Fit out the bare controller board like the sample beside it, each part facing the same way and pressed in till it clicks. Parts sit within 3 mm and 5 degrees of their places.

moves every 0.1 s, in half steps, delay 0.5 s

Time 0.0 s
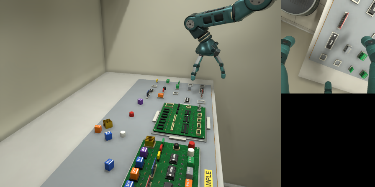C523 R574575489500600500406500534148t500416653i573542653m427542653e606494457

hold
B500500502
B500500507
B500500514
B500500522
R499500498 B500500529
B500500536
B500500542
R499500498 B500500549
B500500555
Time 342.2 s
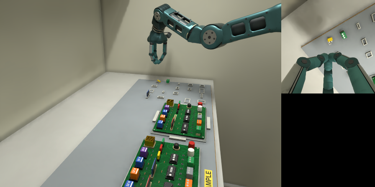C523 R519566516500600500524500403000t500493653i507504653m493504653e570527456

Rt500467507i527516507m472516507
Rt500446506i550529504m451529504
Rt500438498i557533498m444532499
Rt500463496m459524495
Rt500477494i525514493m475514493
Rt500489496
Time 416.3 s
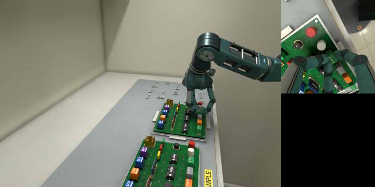C523 R550587418509599495520493402007t500493649i518511653m494504648e612544401

Rt500489503i497498499m491505504
Rt500487503i499499499m488507504
Rt500487504m487507505
R498498501t500493502m493504502
R498490501t500499501m498501501
R498478501
R498470501i497498499
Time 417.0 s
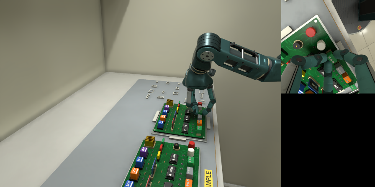C523 R550587418509599495520493402018t500484651i519511653m488507651e612543401

R500468500
R502478499i499500500
hold
R500500500
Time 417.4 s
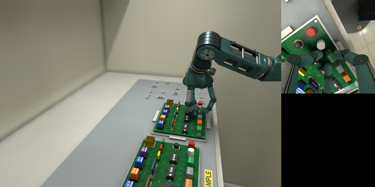C523 R550585418509599495520493402027t500479653i519511653m481511653e612543401

hold
R500500500t500499500i502501501
R498486501t500494500i507504501m495503500
R498468504t500488499i511507500m490506499
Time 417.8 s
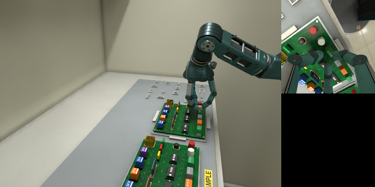C523 R550580418509599495520493402025t500479653i517510652m482511653e610543401

R490446511502500503500t500484500i515508500m486508500
R480434521503498505500t500482500i516509500m484509500
R468436528505498509500t500485500i514508500m486508500
R459448533505500509500
R460466531505502509500
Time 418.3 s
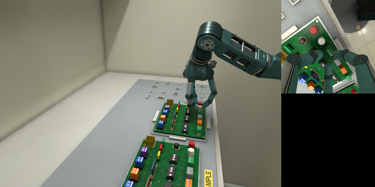C523 R549577418509599495520493402035t500474653i522513653m478513653e609543401

R469482526504502507500t500499500
R483494515503500505500
hold
hold
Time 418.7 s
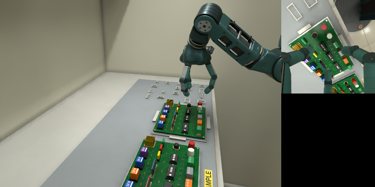C523 R544565423504600498521497402073t500455653i538522653m462522653e601541403

hold
hold
hold
hold
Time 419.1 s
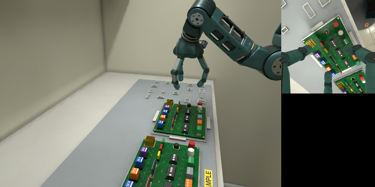C523 R539563427500600500521500402076t500453653i540523652m460523653e598540404

hold
hold
hold
hold
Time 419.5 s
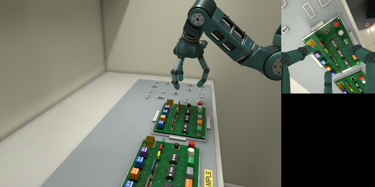C523 R539563427500600500521500402076t500454653i540523652m460523653e599540404

hold
hold
hold
hold
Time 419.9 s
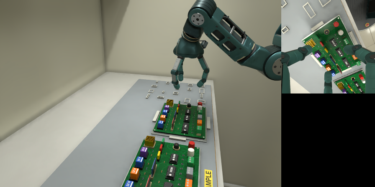C523 R539563427500600500521500402076t500454653i540523652m460523653e599540404

done
